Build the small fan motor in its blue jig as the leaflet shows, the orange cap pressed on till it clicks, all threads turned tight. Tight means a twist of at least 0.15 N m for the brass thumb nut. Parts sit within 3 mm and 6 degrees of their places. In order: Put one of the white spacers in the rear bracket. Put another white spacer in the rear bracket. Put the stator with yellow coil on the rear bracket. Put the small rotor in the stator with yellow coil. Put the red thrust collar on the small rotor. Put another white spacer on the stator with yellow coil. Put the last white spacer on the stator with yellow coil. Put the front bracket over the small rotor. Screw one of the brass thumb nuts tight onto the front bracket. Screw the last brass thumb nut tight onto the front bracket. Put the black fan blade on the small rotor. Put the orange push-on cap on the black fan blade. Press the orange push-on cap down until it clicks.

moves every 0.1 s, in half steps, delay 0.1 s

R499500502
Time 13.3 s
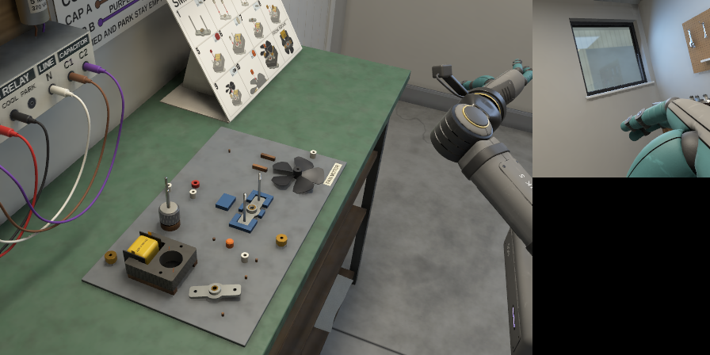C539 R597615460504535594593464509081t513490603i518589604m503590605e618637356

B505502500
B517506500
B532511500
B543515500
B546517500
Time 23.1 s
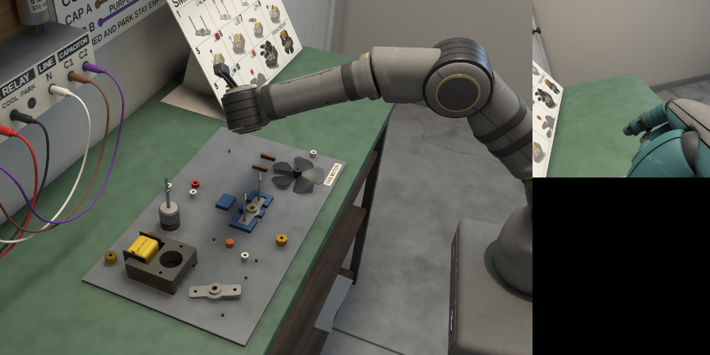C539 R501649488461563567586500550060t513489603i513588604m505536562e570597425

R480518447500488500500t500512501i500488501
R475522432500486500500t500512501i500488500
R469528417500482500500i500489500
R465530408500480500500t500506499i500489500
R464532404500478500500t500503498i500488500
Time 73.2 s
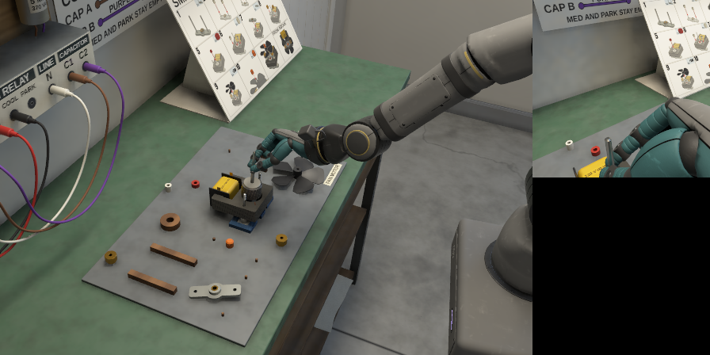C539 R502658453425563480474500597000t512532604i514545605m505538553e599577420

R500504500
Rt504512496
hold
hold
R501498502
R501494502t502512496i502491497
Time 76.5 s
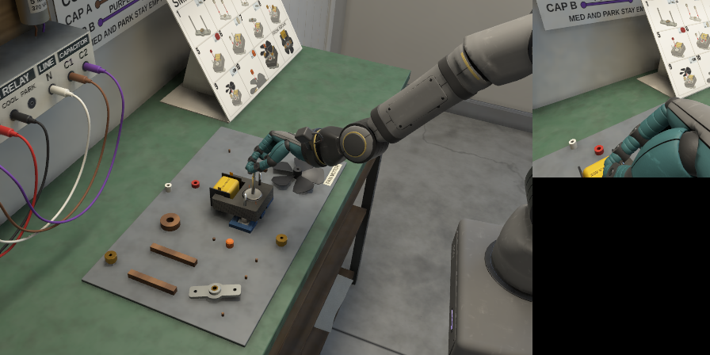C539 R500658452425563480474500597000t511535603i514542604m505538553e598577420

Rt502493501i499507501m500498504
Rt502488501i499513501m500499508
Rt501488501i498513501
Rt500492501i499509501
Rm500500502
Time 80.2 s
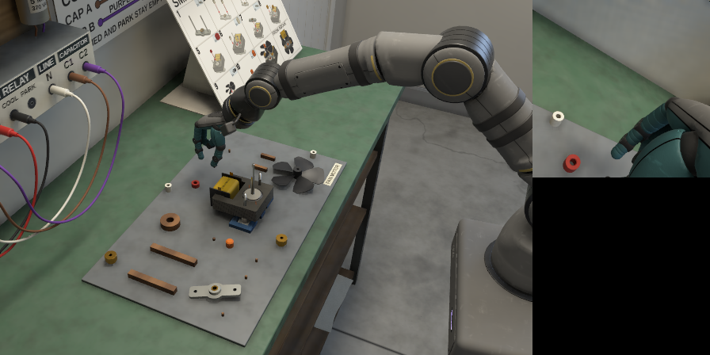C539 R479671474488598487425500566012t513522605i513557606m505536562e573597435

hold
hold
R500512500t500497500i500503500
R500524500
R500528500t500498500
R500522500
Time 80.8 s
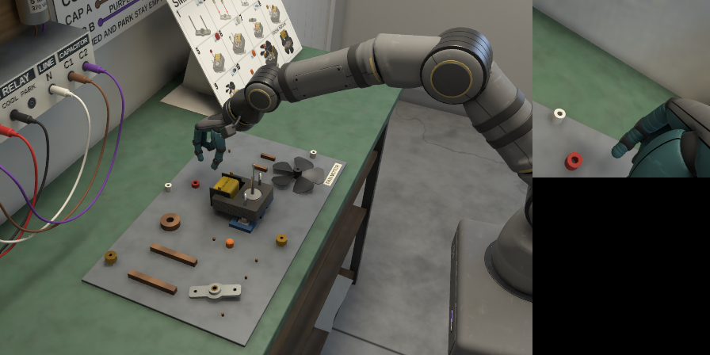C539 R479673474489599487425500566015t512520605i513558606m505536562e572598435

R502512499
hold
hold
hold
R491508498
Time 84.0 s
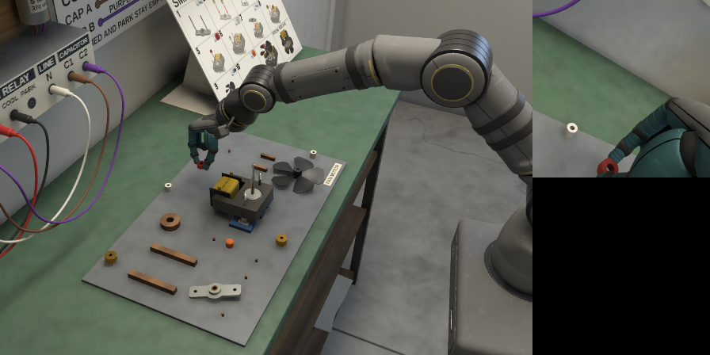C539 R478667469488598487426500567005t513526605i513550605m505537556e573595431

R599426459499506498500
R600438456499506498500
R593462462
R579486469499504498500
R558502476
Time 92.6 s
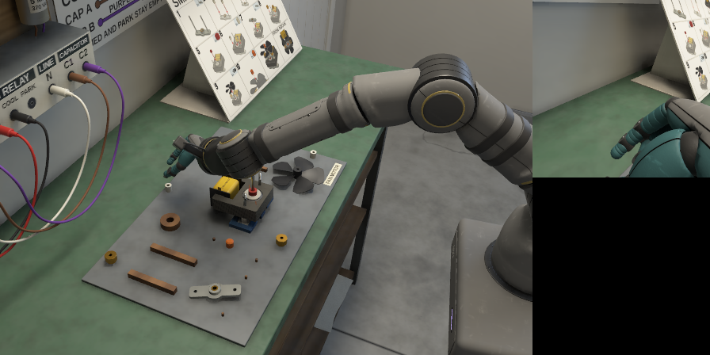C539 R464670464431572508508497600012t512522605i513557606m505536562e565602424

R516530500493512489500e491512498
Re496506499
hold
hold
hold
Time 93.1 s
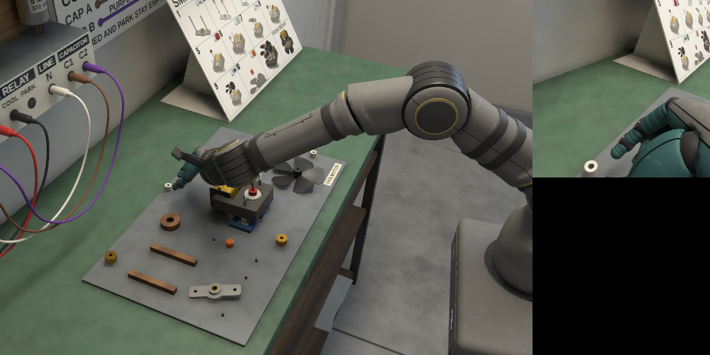C539 R467675464436577509515500599012t512522605i513557606m505536562e563605423

hold
R494506508t500499499i499501499
R487516512
R477528516i500501500
R475532515502500499500
R478528512
R486520508
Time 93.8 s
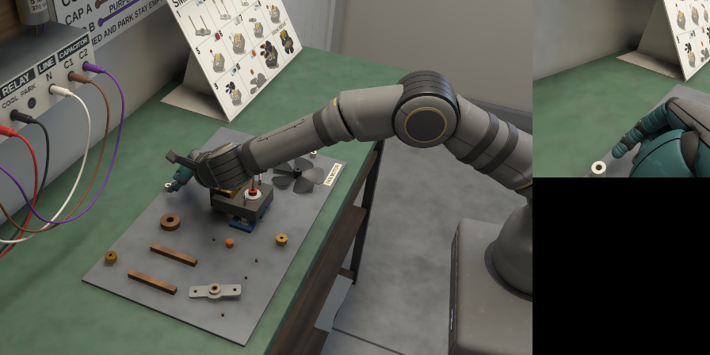C539 R463680466437577510515500599014t512521604i513558605m505536562e560610425

R493510504
hold
hold
hold
Rt500504501i500494500
hold
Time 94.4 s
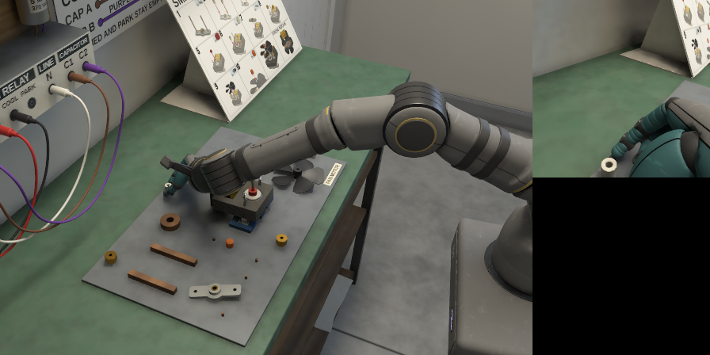C539 R461682467437577510515499599014t512521604i513558606m505536562e559614425

Rt500505500i500494500
Rt500506500i500494500
Rt500506500i500494500
Rt500505500i501493500
Rt501503499i501496499
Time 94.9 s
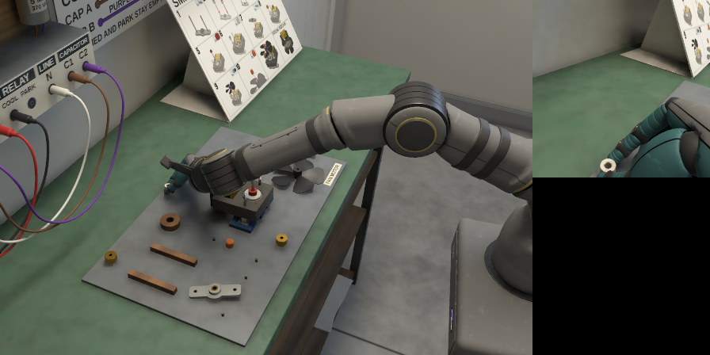C539 R461682467437577510515499599004t512527605i513550606m505536562e559614425

Rt500506498i501493497m500500498
Rm500500497
Rt501507498
R500494500t501506498m500500497
R502484499
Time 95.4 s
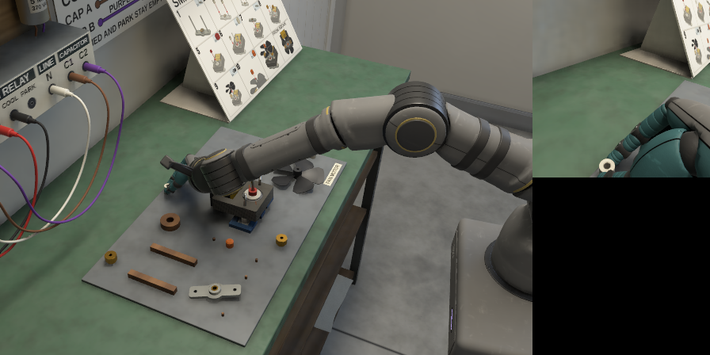C539 R461682467437577510515499599003t512527605i513548606m506537560e559614425

R505466497500502500500
R514448492500506500500m500500498
R527430484498508501500
R539414475498512501500
R549404468500516500500
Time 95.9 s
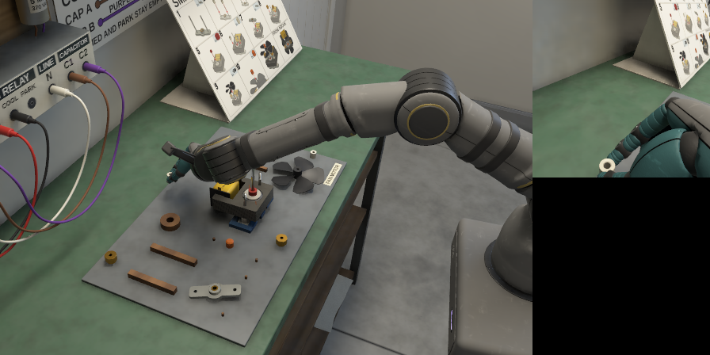C539 R464674465437577512518500598003t513527604i513548606m506537557e561608424

R556404462500518500500
R567414455500522500500
R579432448499526498500
R590452441499528498500
R593468438499530498500
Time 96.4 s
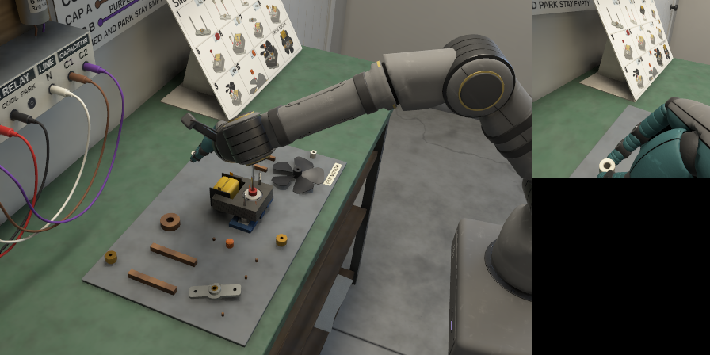C539 R479653455439576522534500594003t513527604i513548606m506537556e572592419

R591494438499530498500
R586526442499530498500
R574550451499526498500
R558556462499520498500
R540548473499514498500
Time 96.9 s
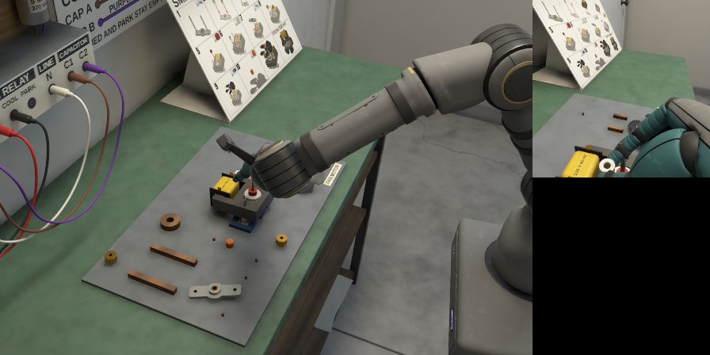C539 R498656442445576534553500585003t513527604i513548606m506537556e580586413

R526536483500510500500
R516522491
hold
hold
hold
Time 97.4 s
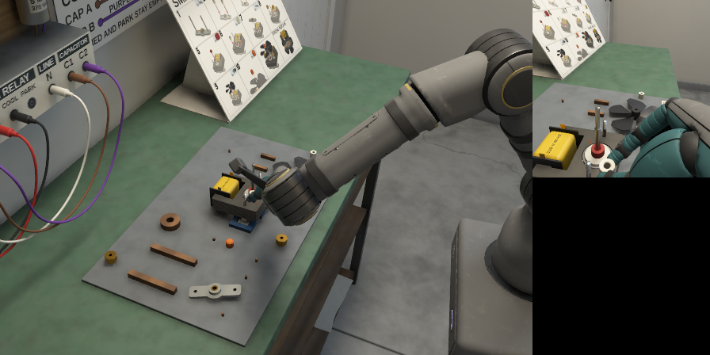C539 R503662439447576537557500582003t513527604i513548606m506537556e579587411

R494500508498500501500
R490502517
R484504527499500502500
R483506529499500504500
R486504525
R490502517
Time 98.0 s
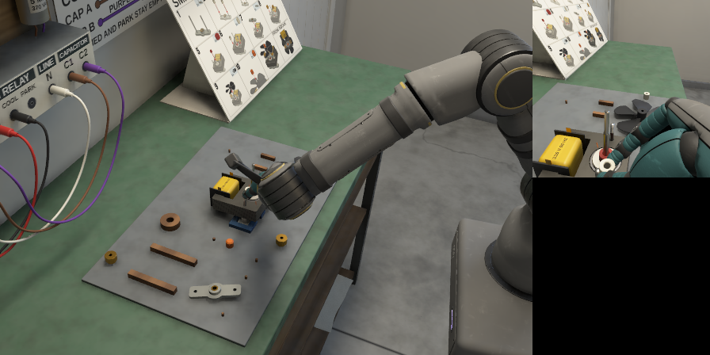C539 R501663443446576536557501582003t513527604i513548606m506537556e578587413

R496502509
R499506504
R501508502
R501510502
R500512500
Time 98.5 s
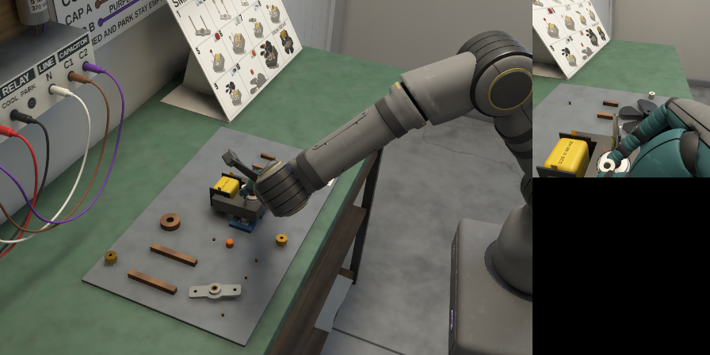C539 R499664445445575536557502582003t513527604i513548606m506537556e577588413

R500516500
R500522500
R501528502
R501526502
R501520502
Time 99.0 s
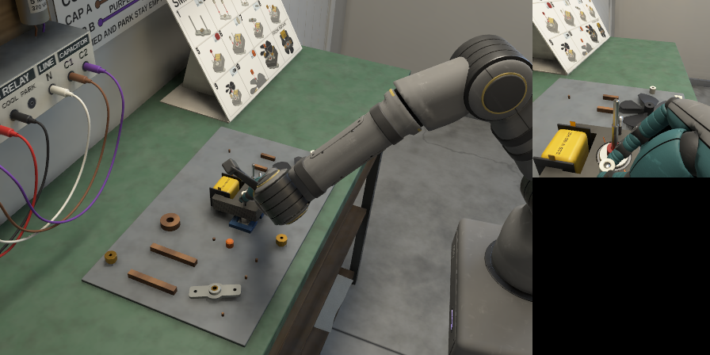C539 R499668445445575537558502582003t513527604i513548606m506537556e575590413

R498510501
hold
hold
hold
Rt501503499i501497499
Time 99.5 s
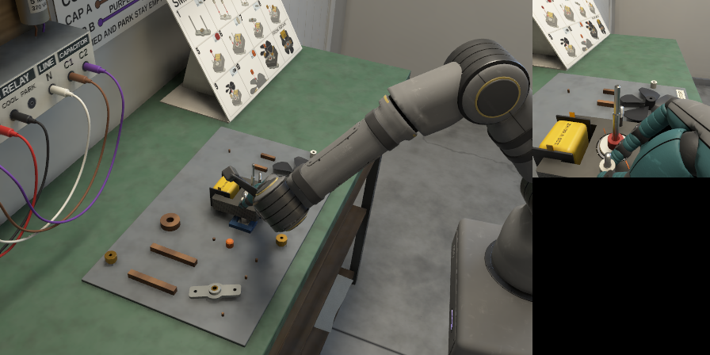C539 R499671445445575537557502582003t513527604i513548606m506537556e574591413

Rt500499500i500499500
Ri500501500
Rt500498500i500501500
Rt500498500i500502500
Rt500497500i499503500
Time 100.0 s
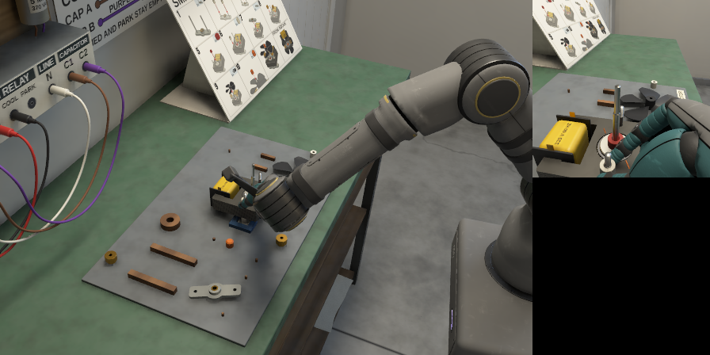C539 R499671445445575536557502582005t512526604i513550606m506537556e574591413

Rt500496500i499507499m500500502
Rt500498500i499505499m500500504
Rm500500504
Ri500501500m500500504
R510496497m500500502
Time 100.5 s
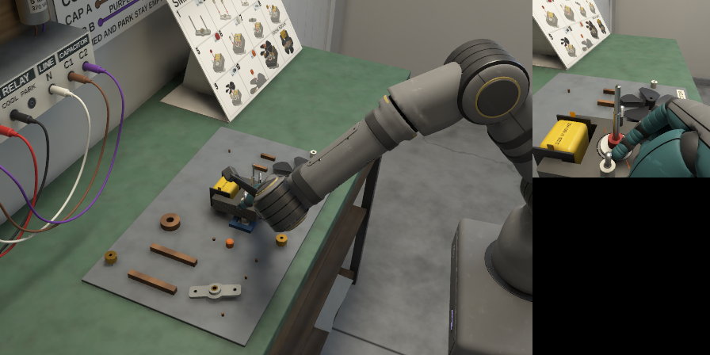C539 R499671445445575536557502582011t512523604i512556605m506537560e574591413

R524488487m500500502
R542480472
R559476459
R569474479501496502500
R565468526501488502500
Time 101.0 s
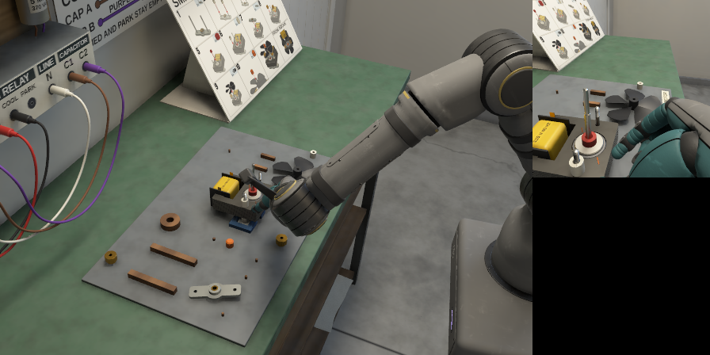C539 R506668440445575536557502582012t512523604i513556605m506536562e579587412

R559472573501480504500
R557488605503474505500
R558504617503470505500
R561512618503470505500
R561516618503470505500
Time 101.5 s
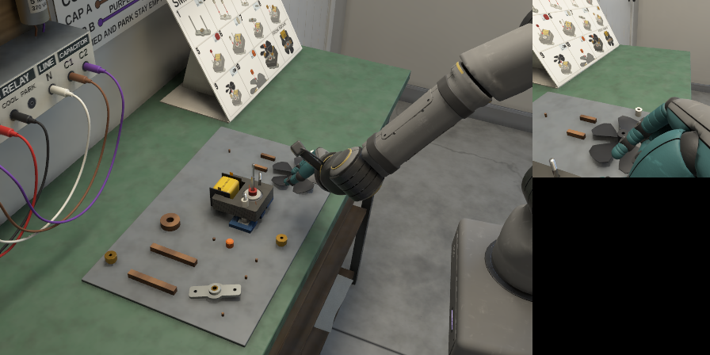C539 R521665457436572527541502591011t512523604i513556605m506536562e595578415

R561518618504470507500
R560524614503470505500
R558532609503470505500
R552536600503474503500
R543538584501478504500
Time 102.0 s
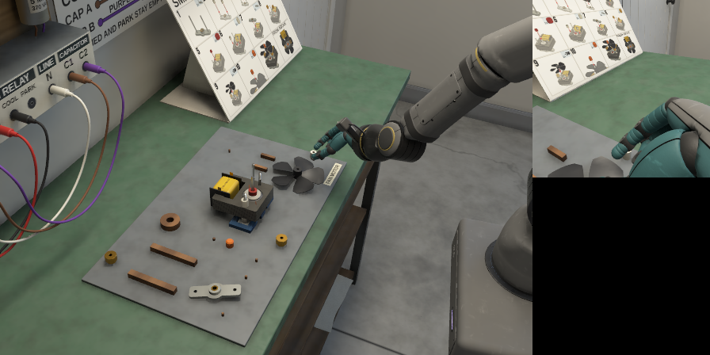C539 R534670482428568513519501598011t512523604i513556605m506536562e602576422

R532532564501482504500
R522524544501488504500
R513514525501492502500
hold
hold
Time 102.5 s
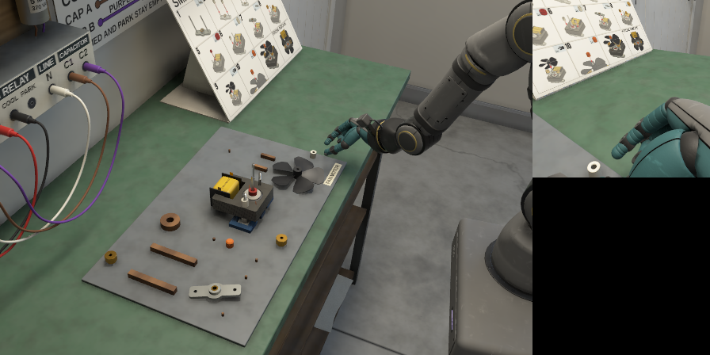C539 R541676493426567506508501600011t512523604i513556605m506536562e598579431

hold
R489508507t500498500i500501500
R481516513
R471528516
R469532517502498499500
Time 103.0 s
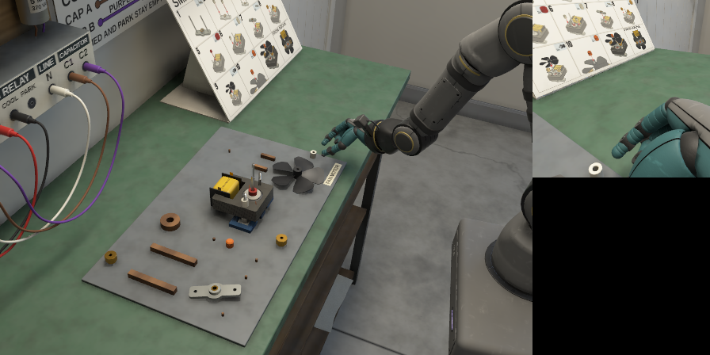C539 R539677495426567506508500600013t512521604i513557605m506536562e596580433

R474528511
R483520505
R490510501
hold
hold
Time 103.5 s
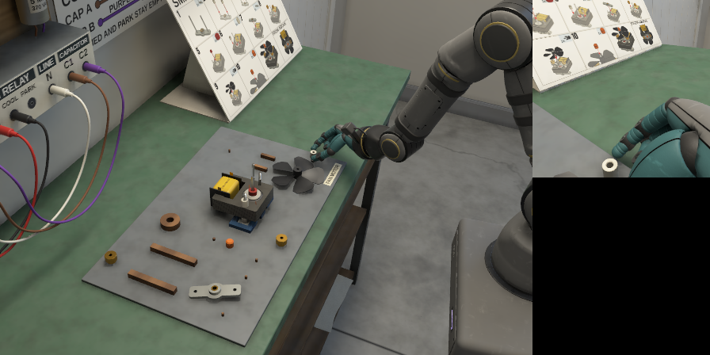C539 R534682496426567505507500600014t512521604i513557605m506536562e590585437

hold
R502500501
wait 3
Rt500503500i500498500
Rt500506500i500496500
Ri500496500
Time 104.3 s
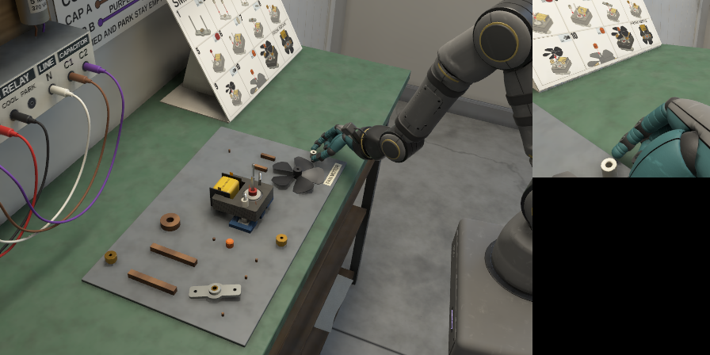C539 R534682497426567506507500600013t512521604i513557605m506536562e590585437

Rt500505500i500496500
Rt500504500i500496500
Rt500504500i500496500
Rt500504500i500495500
Rt500501499i500498499
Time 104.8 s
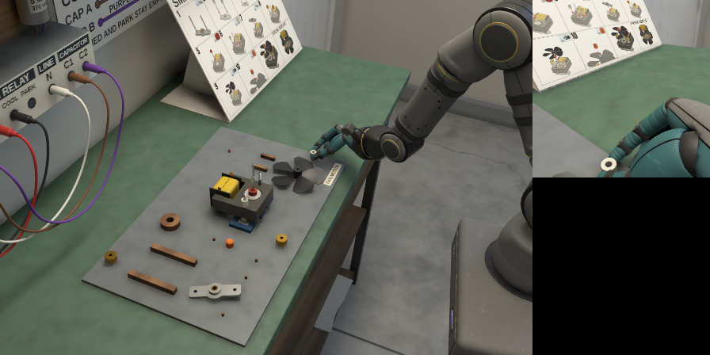C539 R534682497426567506507500600004t512528605i513552605m506536562e590585437

R500500500t501505498i501495498m500500498
Rm500500497
Rt501506499i501495499
Rm500500497
R500498500m500500497
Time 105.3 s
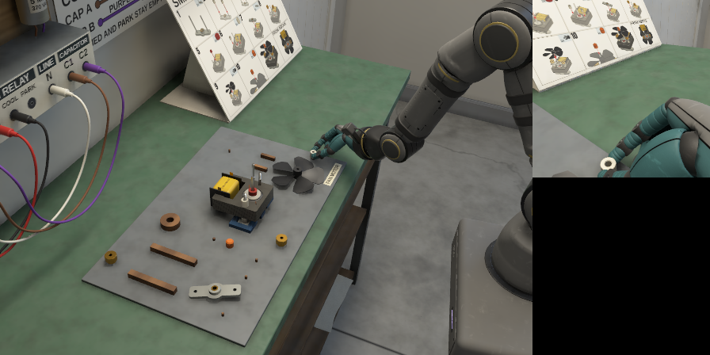C539 R534682497426567506507500600002t513529604i513550605m506537560e590585437

R500488500
R498474499
R493454489m500500498
R486440477
R472436450
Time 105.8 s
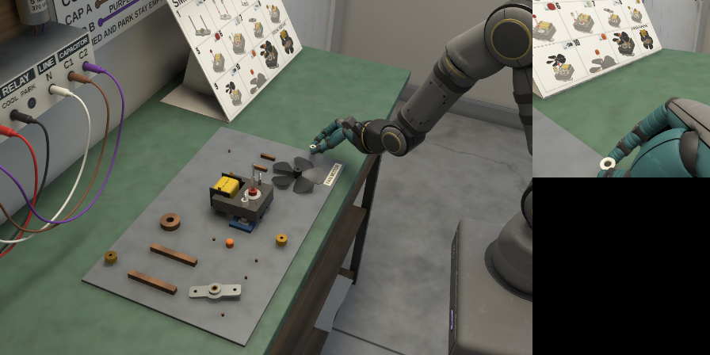C539 R534677495426567506507499600002t513529605i513550605m506537556e593582435

R456438423
R444446401
R440452394
R440464392498500501500
R441474396
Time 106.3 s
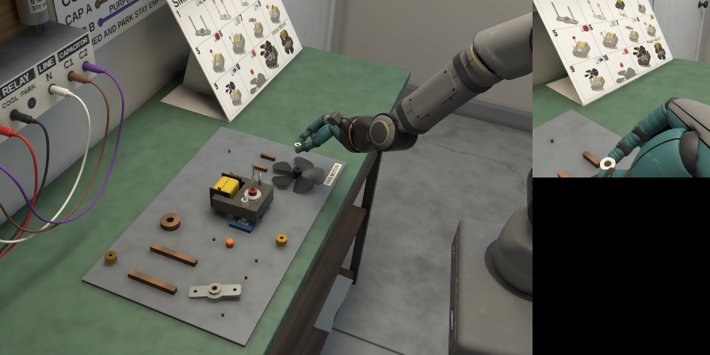C539 R523664477426567506507499600002t513529605i513550605m506537556e601576422

R448486408
R457496425
R471502448
R480506466
R490502484
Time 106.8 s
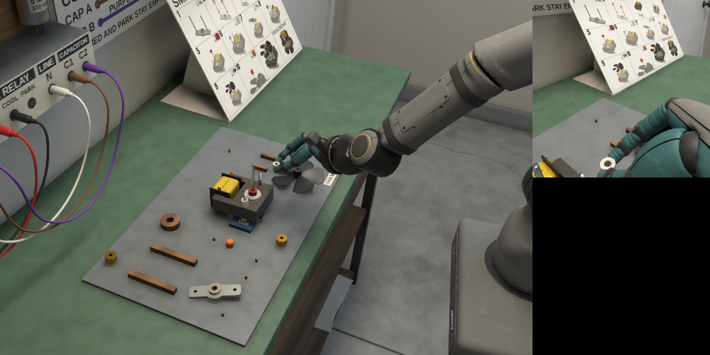C539 R513662459426567505507500600002t513529605i513550605m506537556e600576417

hold
hold
hold
R491502505
R483504507499500498500
R474506511
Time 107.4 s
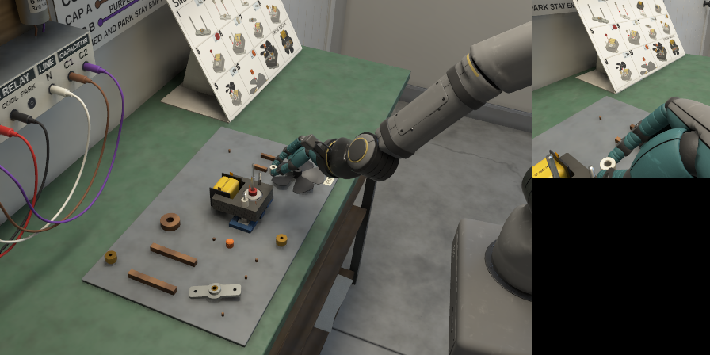C539 R512662457426567505507500600002t513529605i513550605m506537556e599577417

R470504512
R474504511
R484502509
R493502504
R499504502
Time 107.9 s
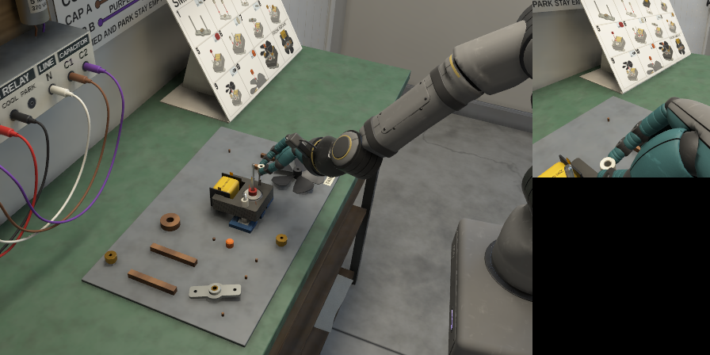C539 R506664459426567505507500600002t513529605i513550605m506537556e594578417

R498508501
R501510502
R501512502
R501516502
R500524500
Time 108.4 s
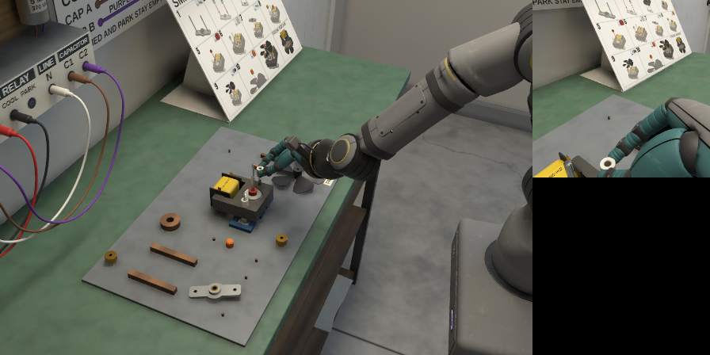C539 R506665460426567505507500600002t513529605i513550605m506537556e593579418

R500528500
R500526500499500498500
R499520502
hold
hold
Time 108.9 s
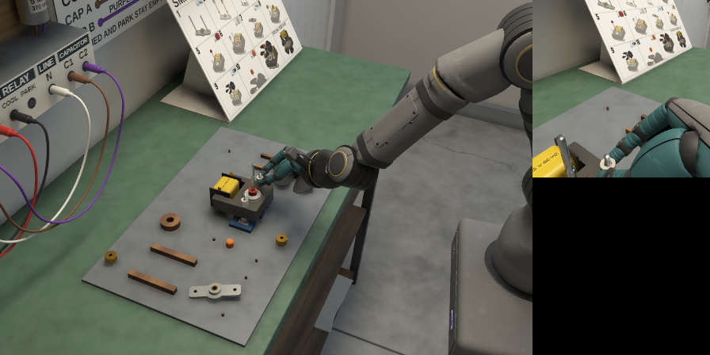C539 R506670460427568505507500600002t513529605i513550605m506537556e589581418

R500500500
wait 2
Rt500503499i500497499
Rt500499500i500499500
Ri500501500
Rt500498500i500502500
Rt500498500i500503500
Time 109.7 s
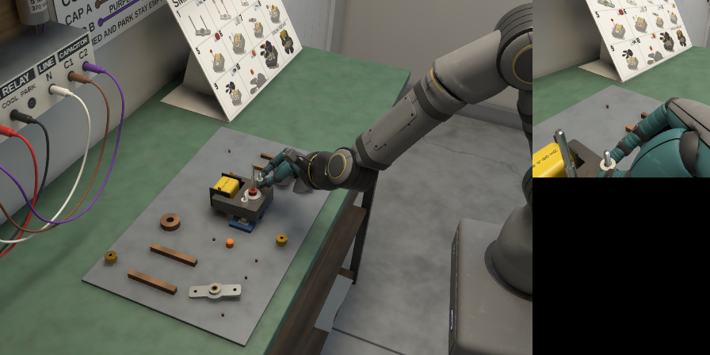C539 R506671460427568505507500600003t513528605i513551606m506537556e588581418

Rt500497500i500503500
Rt500495500i500504500m500500502
Rt500496500
hold
Rm499500505
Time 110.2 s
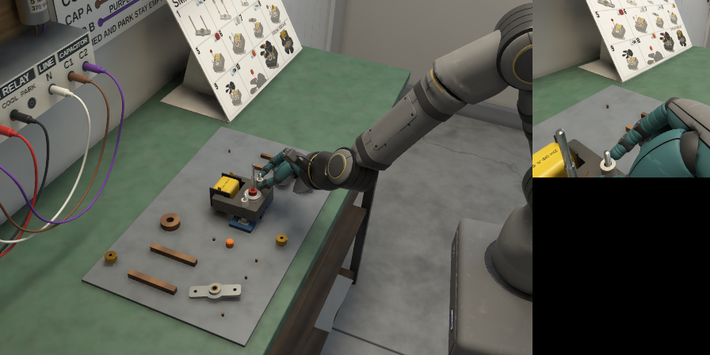C539 R506671460427568505507500600011t512523605i513556606m506537557e588581418

R509494502
R523486500
R529464500m500500502
R525438500
R515420500
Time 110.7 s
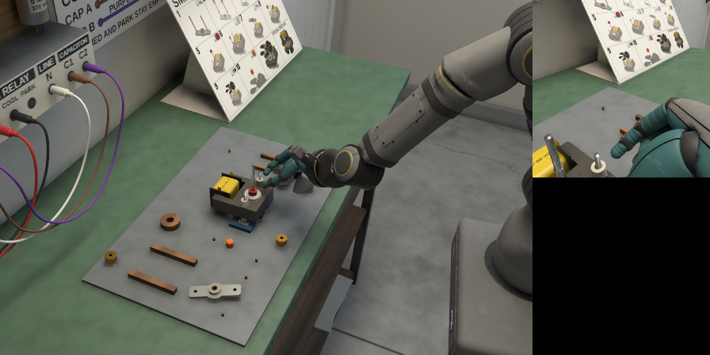C539 R509669459427568505507500600012t512522605i513557606m505536562e592579418

R506412500
R502420501
R500436500
R498458501
hold
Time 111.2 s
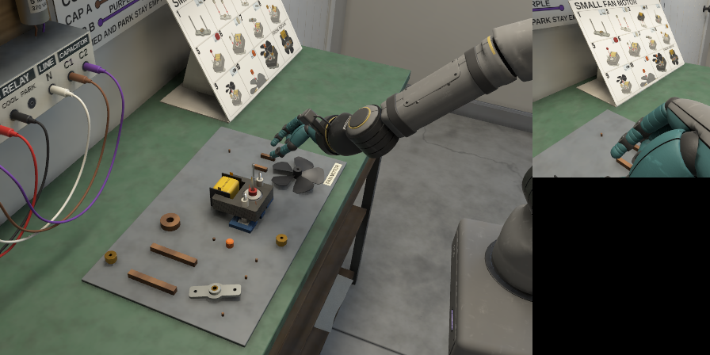C539 R511653459427568505507500600012t512522605i513557606m505536562e606575416

R499494502
hold
hold
Rt500499500i499501500
Rt500492501i499509501
Rt500481501i499521501
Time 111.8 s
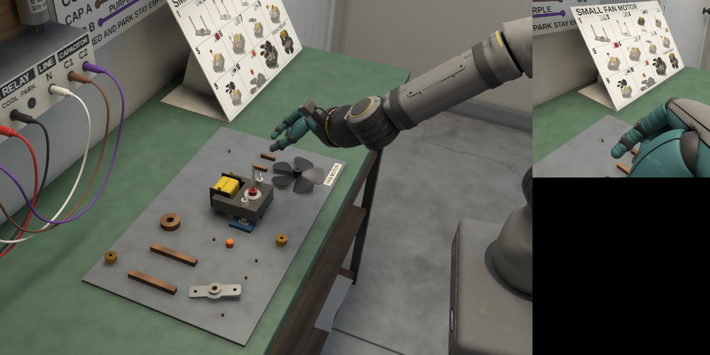C539 R511649459427568505507500600013t512522605i513557606m505536562e608574416

Rt500473500i500528499
Rt501474498i501522498
Ri501513497
Rt500492498
hold
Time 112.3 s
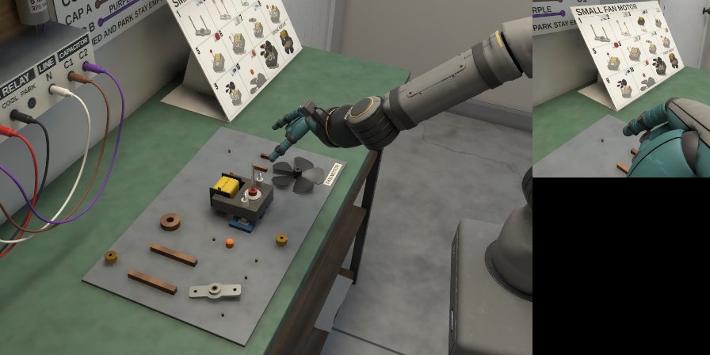C539 R511649459427568505507500600058t513491604i513588604m505536562e608574416

hold
R496498499
R483496490499494504500
R457488472496484509500
R428482447492470515500
R402476414486458518500
R388476383480446518500
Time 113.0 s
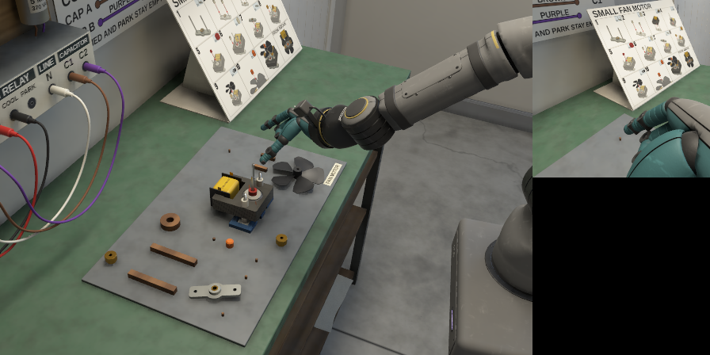C539 R504647455424564498499502600061t513489603i513589604m505536562e606575416

R385482351474434511500
R397494325471426500500e445518488
R421510308471424483500e439522481
R451532304474428466500e436528478
R481552321482436449500e435532480
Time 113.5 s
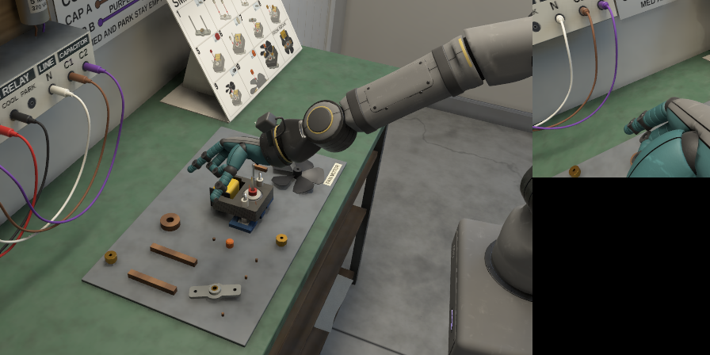C539 R481644420434555450452520585061t513489603i513589604m505536562e594578414

R509570355495448435500e432538479
R529578399513466426500e434540476
R537578445532484425500e437544473
R536566488546504432500e442546470
R527550522558518445500e448548468
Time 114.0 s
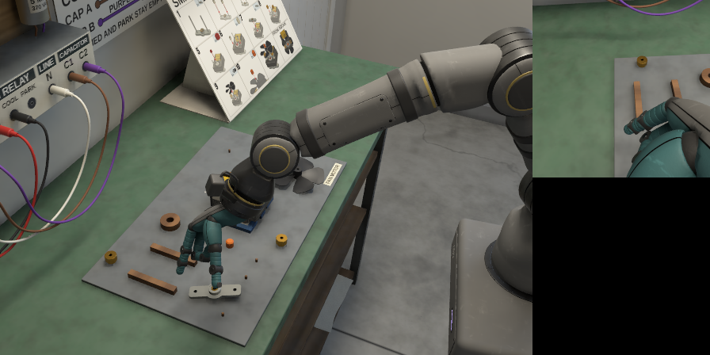C539 R482658390483571432440548565061t513489603i513589604m505536562e580586409

R518528545566528460500e454548469
R507506556568534475500e461546471
R501488556565536489500e468542473
R497478549558536499500e475536476
R496476538547530504500e480530479
